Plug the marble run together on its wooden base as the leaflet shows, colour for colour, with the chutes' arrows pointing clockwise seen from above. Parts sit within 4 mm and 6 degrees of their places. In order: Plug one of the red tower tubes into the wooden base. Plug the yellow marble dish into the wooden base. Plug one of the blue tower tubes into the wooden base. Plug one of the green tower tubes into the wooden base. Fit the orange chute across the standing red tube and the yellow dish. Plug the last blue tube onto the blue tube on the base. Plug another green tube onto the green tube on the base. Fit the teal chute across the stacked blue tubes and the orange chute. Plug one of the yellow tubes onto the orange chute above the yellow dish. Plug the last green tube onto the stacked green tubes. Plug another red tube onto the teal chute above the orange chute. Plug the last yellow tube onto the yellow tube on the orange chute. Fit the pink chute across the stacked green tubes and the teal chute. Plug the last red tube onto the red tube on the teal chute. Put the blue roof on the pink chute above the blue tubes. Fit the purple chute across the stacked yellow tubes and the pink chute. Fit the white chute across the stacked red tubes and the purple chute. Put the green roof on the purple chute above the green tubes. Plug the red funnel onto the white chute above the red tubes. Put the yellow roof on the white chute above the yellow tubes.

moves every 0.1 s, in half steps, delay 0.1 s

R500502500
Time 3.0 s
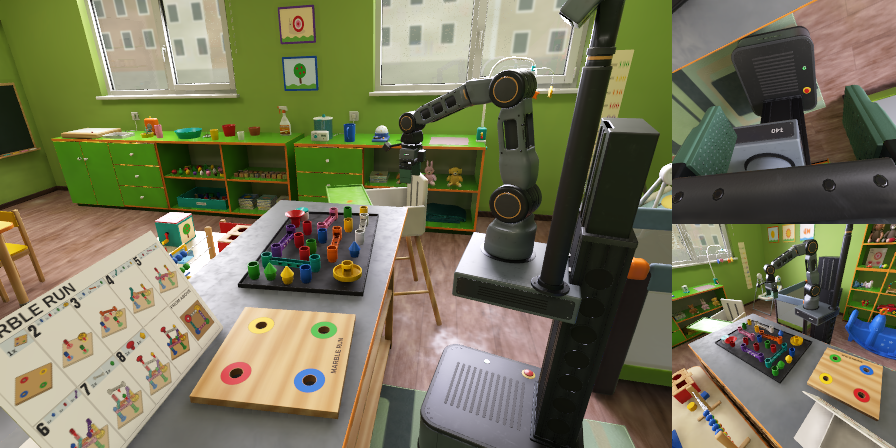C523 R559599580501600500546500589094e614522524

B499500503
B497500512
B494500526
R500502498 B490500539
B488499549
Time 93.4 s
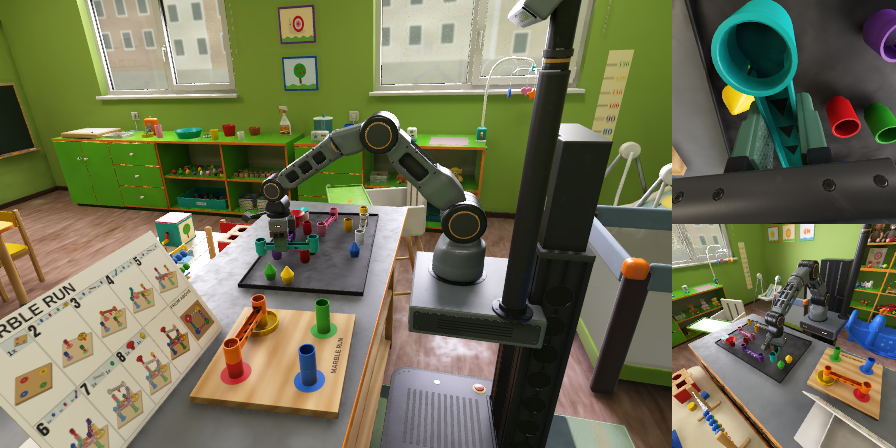C523 R449630512500600500486500599023e523544498

R493478442500446500500
R493482440500446500500
R495486439500446500500
R494486437498446500500
R494488437498446500500
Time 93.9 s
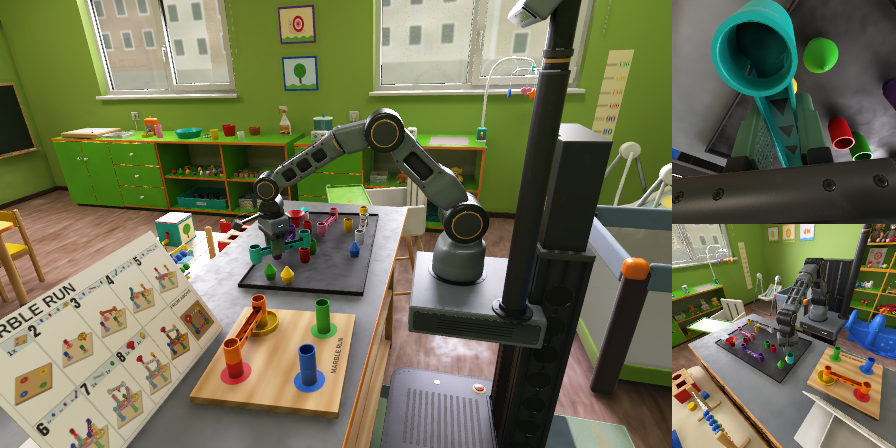C523 R448624496500600500438500578023e524541491

R493490440500446500500
R493490440500444500500
R494490437500444500500
R494490437500446500500
R494492437500446500500
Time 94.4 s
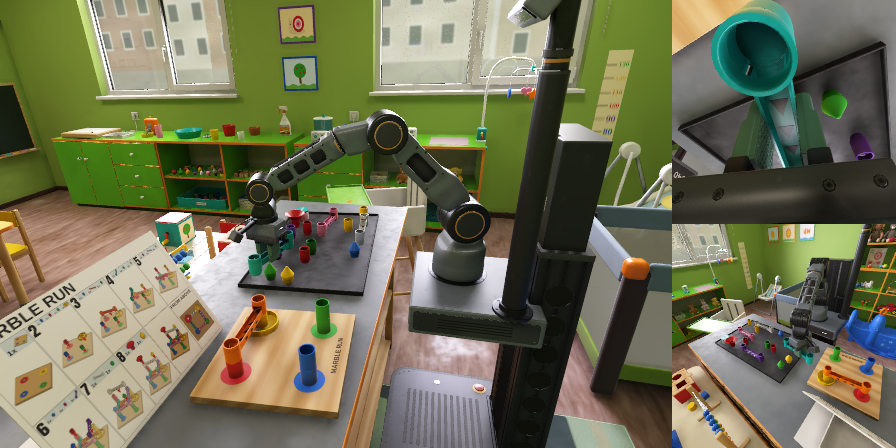C523 R446621479500600500407500536023e524541484

R494490437500446500500
R494490437500446500500
R494490437498446500500
R495492439498444500500
R495490439500444500500
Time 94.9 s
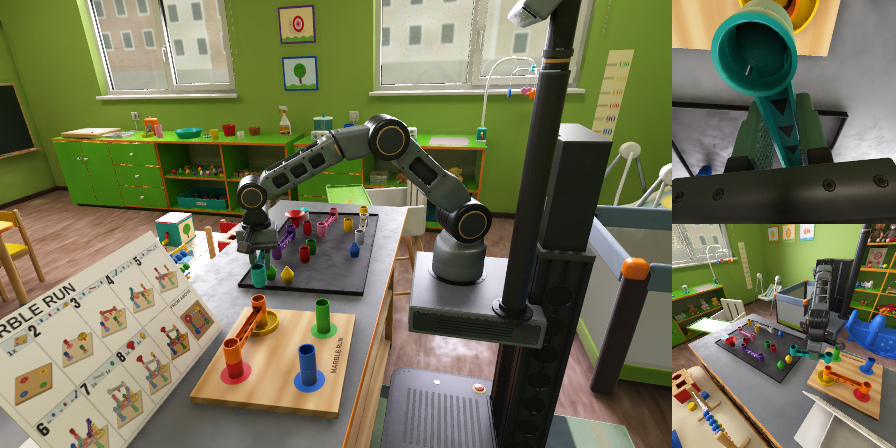C523 R444618461500600500401500485023e523543477

R494490437500446500500
R494492437500446500500
R494492437500444500500
R492490438499446502500
R494492437498446500500
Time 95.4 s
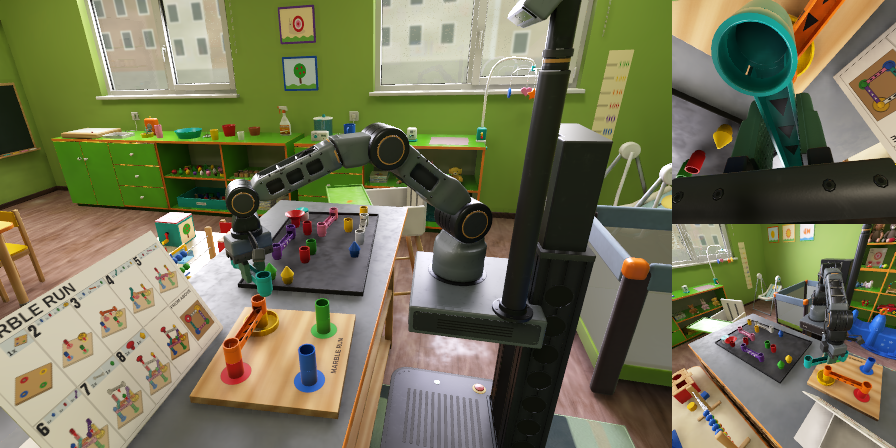C523 R443615444500600500422501437023e521547469

R494494437500446500500
R494496437500446500500
R495496439500446500500
R496498443498448500500
R495500450498456500500
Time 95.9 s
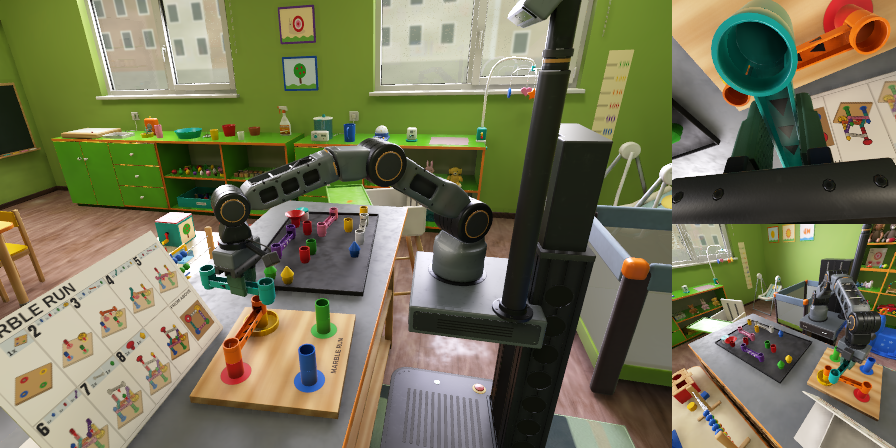C523 R441612427500600500464500407023e518554461

R495504458500464500500
R496512470500480502500
R499516480
R500512492
R500506498500500500500
